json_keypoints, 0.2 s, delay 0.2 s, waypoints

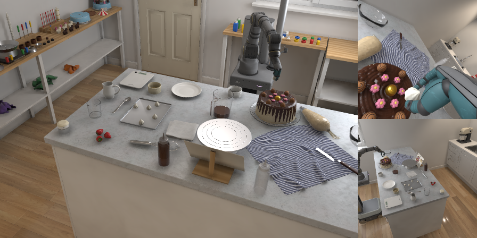R 506 230 240, -1 0 -100, 91 41 -1, 14, tips 12 20 104, 12 56 106, 6 38 54. Base. Camera 2351 348 1162, -77 -29 -57, -36 93 1
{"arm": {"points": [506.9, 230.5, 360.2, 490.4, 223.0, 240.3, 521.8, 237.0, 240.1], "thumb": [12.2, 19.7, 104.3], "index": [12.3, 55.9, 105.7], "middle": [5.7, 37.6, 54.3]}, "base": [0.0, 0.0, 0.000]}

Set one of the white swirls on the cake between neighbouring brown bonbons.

{"arm": {"points": [548.9, 203.9, 330.2, 538.6, 204.2, 210.2, 558.6, 203.1, 210.2], "thumb": [13.1, 28.2, 102.9], "index": [13.4, 48.3, 103.5], "middle": [5.6, 36.8, 54.3]}, "base": [0.2, 0.3, 0.000]}
